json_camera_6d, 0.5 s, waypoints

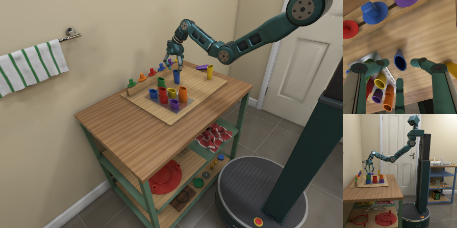R 29 -275 1181, 7 76 64, 99 3 -14, 56, tips 0 -36 152, 32 18 152, -31 18 152. Base. Camera 679, -6 -76 -65
{"arm": {"position": [0.029, -0.275, 1.181], "rotation": [0.127, -0.647, 0.752, 0.990, 0.033, -0.139], "gripper": 0.056, "thumb": [0.000, -0.036, 0.152], "index": [0.032, 0.018, 0.152], "middle": [-0.031, 0.018, 0.152]}, "base": [0.000, 0.000, 0.000]}

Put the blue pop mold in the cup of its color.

{"arm": {"position": [0.030, -0.259, 1.195], "rotation": [0.082, -0.648, 0.757, 0.994, 0.003, -0.105], "gripper": 0.047, "thumb": [0.000, -0.031, 0.152], "index": [0.025, 0.015, 0.152], "middle": [-0.025, 0.014, 0.151]}, "base": [0.000, 0.000, 0.000]}
